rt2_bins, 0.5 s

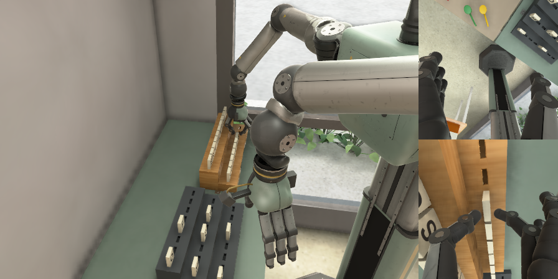R 194 -671 886, -1 0 -100, -88 48 1, 19, tips 0 -20 144, 23 80 144, 0 17 146, -23 81 144. L 478 163 1250, 0 0 -100, 0 -100 0, 126, tips 0 76 145, 23 -74 147, 0 -74 147, -23 -74 147. Base. Camera 712 567 1796, -24 -78 -58, -95 31 -2

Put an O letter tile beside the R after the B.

0 157 172 166 128 128 128 214 128 128 129 128 140 120 128 129 128 128 139 120 128 128 128 128 128 128 0 128 128 128 128 128 128 128 128 128 128 128 128 128 128 128
